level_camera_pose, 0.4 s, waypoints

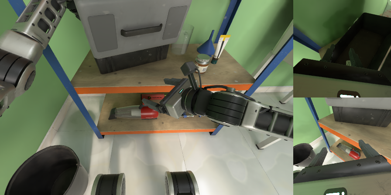R 36 287 298, -60 42 68, 68 -18 71, 100. L -205 167 640, 26 58 77, 76 37 -53, 46. Camera 373, 0 73 68, 100 0 0
R509572324440542568568482571100 L449542410526558577576537447046

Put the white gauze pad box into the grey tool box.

L441537402512545588570559460046
